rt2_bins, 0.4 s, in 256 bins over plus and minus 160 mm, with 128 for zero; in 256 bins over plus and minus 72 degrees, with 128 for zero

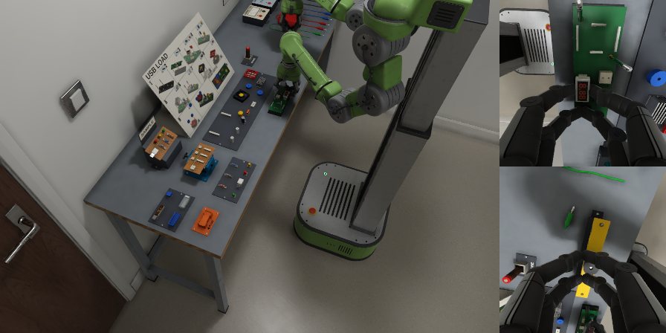R 467 -287 986, 0 0 -100, -97 -22 0, 0, tips 18 -7 146, 18 6 146, -18 5 146, -18 -8 146. L 378 -15 891, 1 -11 -99, 100 0 1, 11, tips 18 12 144, 18 -14 145, -18 -5 146, -18 3 146. Base. Camera 75 1136 1997, 22 -54 -81, -93 -38 -1

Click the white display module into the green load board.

0 128 128 128 128 128 128 255 128 128 128 128 128 128 128 128 128 128 128 128 128 128 123 128 128 128 255 128 127 128 128 130 126 128 129 126 128 126 126 128 128 128
